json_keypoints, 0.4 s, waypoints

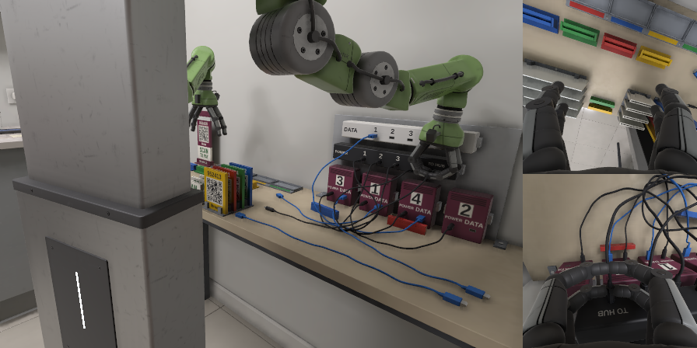R 497 -423 155, 6 9 -99, 27 96 11, 0, tips 18 -5 128, 18 4 128, -18 11 129, -18 -10 129. L 558 342 209, 2 1 -100, 1 -100 -1, 126, tips 18 74 147, 18 -74 147, -18 -74 147, -18 74 147. Base. Camera -404 -409 367, 85 45 -26, 47 -88 2
{"right": {"points": [489.2, -434.4, 274.2, 494.1, -432.8, 153.9, 499.4, -413.6, 156.1], "thumb": [18.1, -5.1, 128.3], "index": [18.4, 4.1, 128.4], "middle": [-18.4, 10.5, 128.6], "ring": [-18.4, -10.4, 128.5]}, "left": {"points": [555.2, 340.8, 328.5, 558.9, 268.9, 207.8, 557.0, 415.0, 209.2], "thumb": [18.4, 74.0, 146.6], "index": [18.4, -74.1, 146.5], "middle": [-18.4, -74.1, 146.5], "ring": [-18.4, 74.1, 146.5]}, "base": [0.0, 0.0, 0.000]}

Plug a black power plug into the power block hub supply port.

{"right": {"points": [499.2, -437.2, 277.1, 504.2, -435.9, 156.8, 509.6, -416.8, 158.9], "thumb": [18.3, 11.9, 114.0], "index": [18.4, -23.1, 105.3], "middle": [-18.4, -16.9, 106.7], "ring": [-18.4, 17.6, 107.2]}, "left": {"points": [555.7, 340.8, 328.3, 559.4, 268.9, 207.7, 557.5, 415.0, 209.0]}}
